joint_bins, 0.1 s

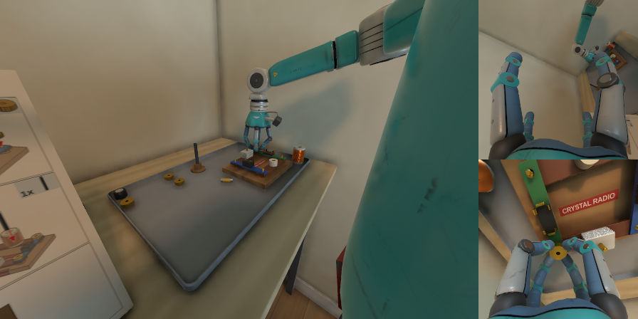R joints 46 87 -57 90 -88 73 167, 426 -539 55, 1 0 -100, 89 46 1, 20, tips 0 -17 122, 17 0 123, 0 16 123, -16 0 123. L joints 63 39 -28 138 -121 51 -73, 339 -20 424, 28 -96 -7, -92 -25 -29, 126, tips 0 73 123, 73 0 123, 0 -73 123, -73 0 123. Torso joints 421. Base. Head -51 24. Camera 134 -73 247, 57 -71 -41, -78 -62 0

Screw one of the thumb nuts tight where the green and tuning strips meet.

128 128 128 128 128 128 128 43 128 118 132 144 128 135 128 143 135 112 128 136 128 128 128 128 128 128 128 255 128 128 128 128 128 128 128 128 128 128 128 128 128 128 128 128 128 128
